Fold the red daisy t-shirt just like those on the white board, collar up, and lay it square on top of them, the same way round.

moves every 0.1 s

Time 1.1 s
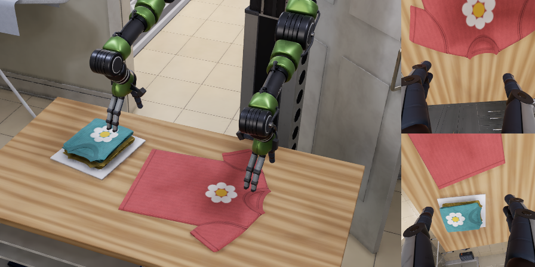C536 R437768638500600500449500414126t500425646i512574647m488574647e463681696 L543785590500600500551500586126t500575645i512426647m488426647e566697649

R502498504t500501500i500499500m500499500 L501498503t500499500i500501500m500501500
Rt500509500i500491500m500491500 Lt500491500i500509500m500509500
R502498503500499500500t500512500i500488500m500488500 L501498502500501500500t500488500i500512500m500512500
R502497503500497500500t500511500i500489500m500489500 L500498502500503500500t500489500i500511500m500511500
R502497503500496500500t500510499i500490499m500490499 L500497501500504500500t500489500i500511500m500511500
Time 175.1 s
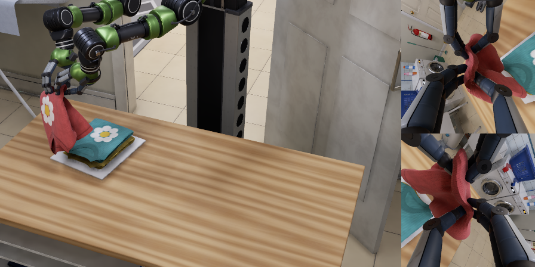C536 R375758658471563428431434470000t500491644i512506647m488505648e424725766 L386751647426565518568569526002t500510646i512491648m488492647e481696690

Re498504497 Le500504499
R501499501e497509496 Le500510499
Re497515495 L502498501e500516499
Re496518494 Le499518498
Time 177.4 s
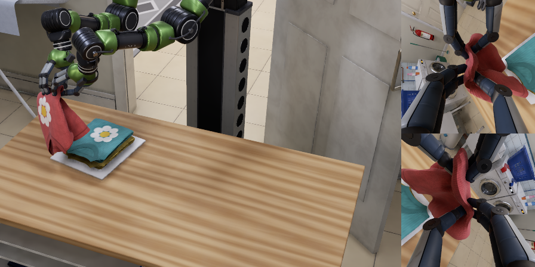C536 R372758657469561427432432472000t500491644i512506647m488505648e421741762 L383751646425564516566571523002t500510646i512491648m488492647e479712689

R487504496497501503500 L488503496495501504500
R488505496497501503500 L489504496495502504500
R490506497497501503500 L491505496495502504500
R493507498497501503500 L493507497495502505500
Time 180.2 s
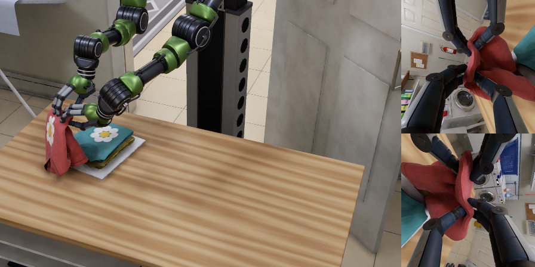C536 R380776653443553438451417473000t500491644i512506647m488506648e431743764 L390773638409533526538591516001t500510646i512491648m488492648e489716684

R506499501501501501500 L506500500
R504500501
hold
R501499501
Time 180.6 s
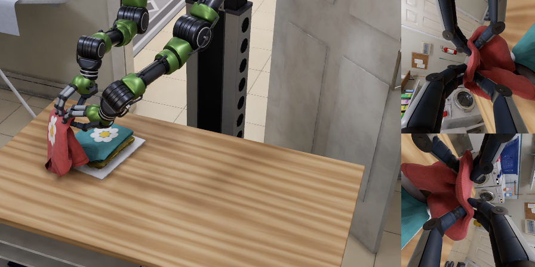C536 R382776653442554438452417473000t500491644i512506647m488506648e431743764 L391774638409533526538591517001t500510646i512491648m488492648e490717684

hold
hold
hold
hold
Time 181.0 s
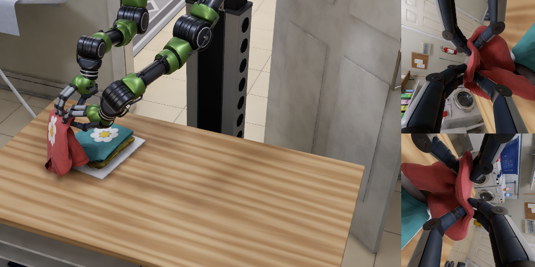C536 R382776653442554439452417473000t500491644i512506647m488506648e431743764 L391774638409533526538591517001t500510646i512491648m488492648e490717684

hold
R501500501 L502499501500500501500
R502501502500500501500 L503500501
R503502502501500502500 L504502502500500502500
R504503502 L505504502501500502500
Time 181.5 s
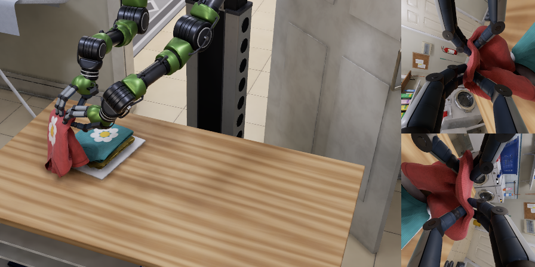C536 R382776653441553439453416472000t500491644i512506647m488506648e432743764 L391774638409532526537592517001t500510646i512491648m488492648e490717684

R505504503501499503500 L506506503501500503500
R507506503501499503500 L508508503501500503500
R508507504502499504500 L510510505501500504500
R509508505502500505500 L511511506502499505500
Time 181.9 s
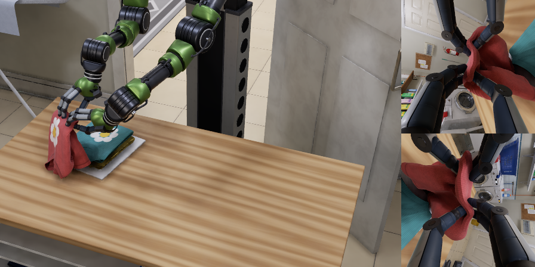C536 R384779654440552439456415471000t500491644i512506647m488505648e433744765 L394777639408528527533593518001t500510646i512491648m488492648e492718684

R510509506502500505500 L512512507502499505500
R510509507502500505500 L513511508502499505500
R511509508502498504500 L514511510502499504500
R510508510501497503500 L514509511502498503500
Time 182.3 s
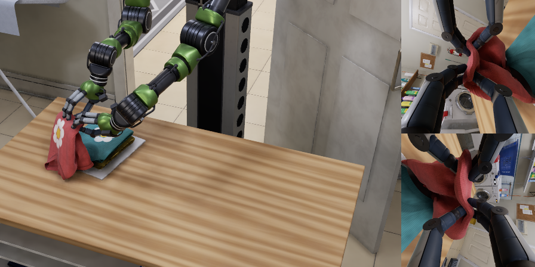C536 R387782656438550440461414468000t500491644i512506647m488505648e434744768 L397781641406522526528594521001t500510646i512491648m488492648e495722687

R510507511500496502500 L514508513501497502500
R510507512500496502500 L514506514501496501500
R510507513500496501500 L515506516
R511506513500496501500 L515506516501496500500
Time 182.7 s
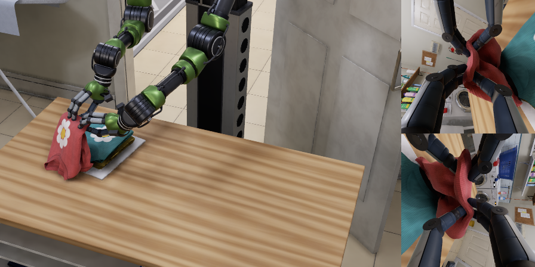C536 R391784659440549437464413467000t500491644i512506647m488505648e436746773 L402784646405521523526594523001t500510646i512491648m488492648e501730693

R511506514500496501500 L515506517501496500500
R511506514500496501500 L515506517501496500500
R510506515500496501500 L515506517501497501500
R510506515500496501500 L515506517501497501500
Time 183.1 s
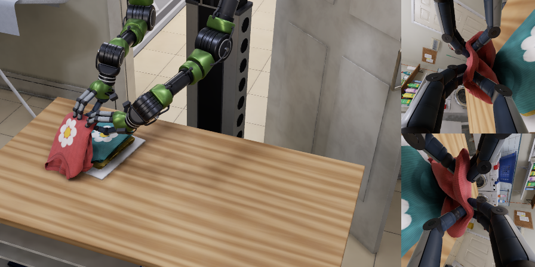C536 R394787664443549434466413465000t500491644i512506647m488505648e437747778 L406786651404521519525593525001t500510646i512491648m488492648e507736701

R510506514500496501500 L515506517501497501500
R510506513500496501500 L514506517500496500500
R510507513499496501500 L514507516
R510507513499496502500 L513507516499497500500
